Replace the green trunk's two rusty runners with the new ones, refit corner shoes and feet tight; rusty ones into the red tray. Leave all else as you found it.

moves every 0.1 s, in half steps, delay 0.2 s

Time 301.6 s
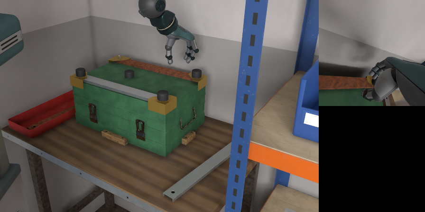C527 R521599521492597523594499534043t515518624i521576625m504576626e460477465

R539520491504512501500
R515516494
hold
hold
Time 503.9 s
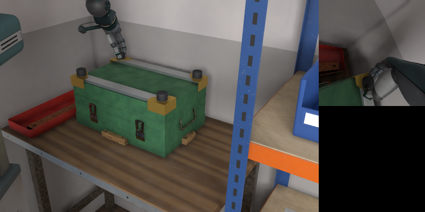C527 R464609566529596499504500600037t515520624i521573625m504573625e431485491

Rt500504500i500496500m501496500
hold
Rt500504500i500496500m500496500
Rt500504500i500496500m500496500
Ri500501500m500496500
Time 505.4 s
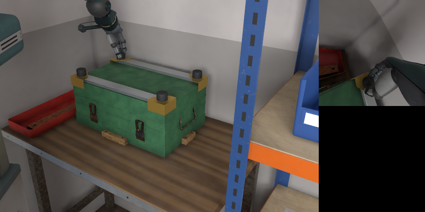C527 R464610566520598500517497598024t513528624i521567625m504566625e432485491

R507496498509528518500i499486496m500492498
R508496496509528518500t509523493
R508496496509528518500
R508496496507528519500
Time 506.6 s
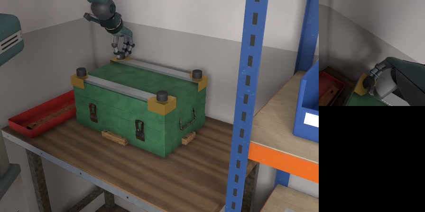C527 R464610565484597516568499574021t508530623i522566625m504565624e435486490

Rt519522493
hold
R500500500500500500500t520522492i498485495
hold
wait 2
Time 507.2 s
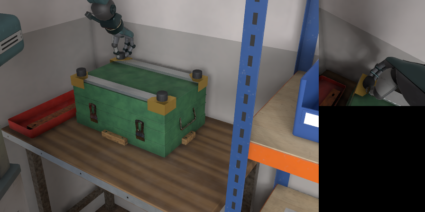C527 R464610565482597518570500571021t508530623i521566625m504565624e435486490

Rt515519494i499487496m500494498
R501498498t508508498i499494498m500498499
R503496500t500499500i500501500m500501500
Rt500497500i500503500m500503500
Rt501496500i500505500m500504500
Rt505490501i500510500m500510501
Rt508489501i500507500m500508501
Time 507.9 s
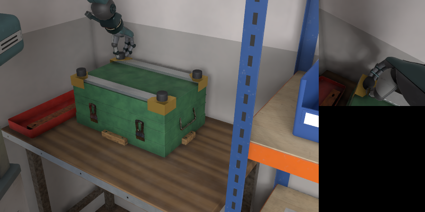C527 R464609566482597518571500571028t507526623i521569625m504568624e435485490

R503500497t507492501
Rt504498501
R501500498
hold
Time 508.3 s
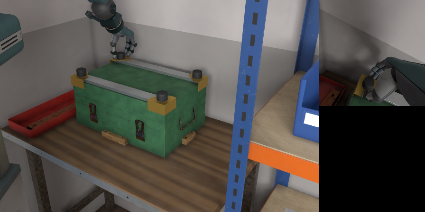C527 R465609565482597518571500571045t515516624i521576625m504576625e435485490

R499500502
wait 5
R497502500
hold
hold
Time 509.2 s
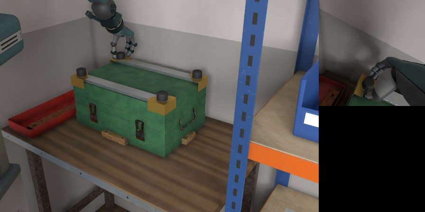C527 R464609566482597518571500571044t515517625i521576625m504576625e435485490

hold
R500476500497492495500t500497500i500503500m500503500
R499454502493484489500
R496438502490478487500m500503500
R496436499488476487500
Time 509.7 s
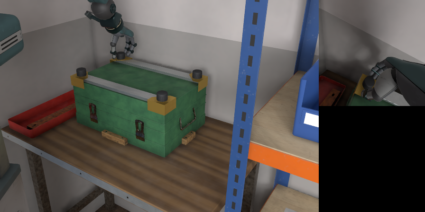C527 R464606566484597516568499573047t515516625i521578625m504577625e434482489

R491438489489478488500
R483442473491482489500t500495500i500505500m500505500
R474444450494486492500t500483500i500517500m500517500
R467448430495490493500t500474499i500523500m500526500
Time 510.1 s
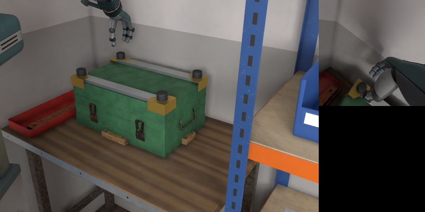C527 R463594564491599507556499583050t515514625i521579625m504580625e431471484

R462452418495494496500
R460456414497494497500i500510498
R460456414497494497500
R461456415497496497500
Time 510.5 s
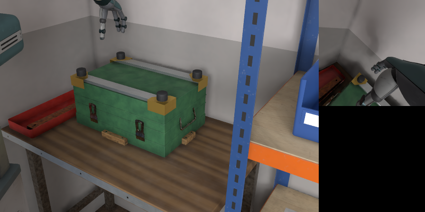C527 R457583549495600503550500587096t515489623i521603625m504605626e426456474

R461456415497496497500
R461456415497494497500
R461456415497494497500
R463460419497496497500
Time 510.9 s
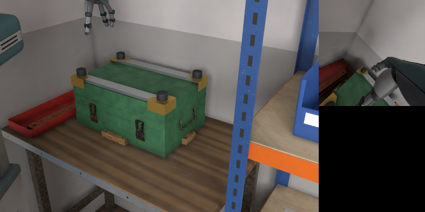C527 R449574531498600502546499589096t515488623i521602625m504606625e420444460

R472470437497496497500
R482480459
R493490481
R497496495
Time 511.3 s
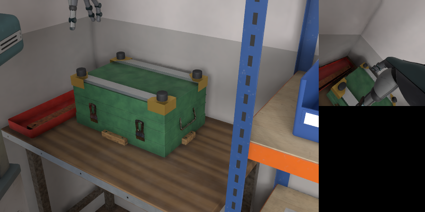C527 R442566516500600501543499590096t515488623i521602625m504606625e414437448

hold
hold
hold
hold
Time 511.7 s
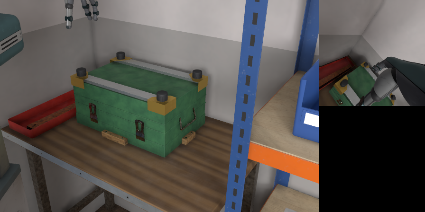C527 R441565515500600500543500590096t515488623i521602625m504606625e414437447

hold
hold
hold
hold
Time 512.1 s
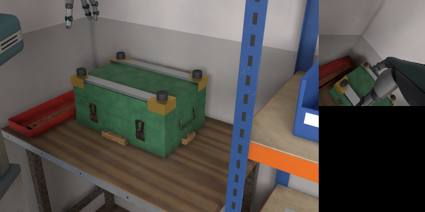C527 R441565515500600500543500590096t515488623i521602625m504606625e414437447

hold
hold
hold
hold
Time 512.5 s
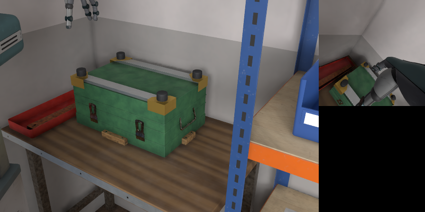C527 R441565515500600500543500590096t515488623i521602625m504606625e414437447

done
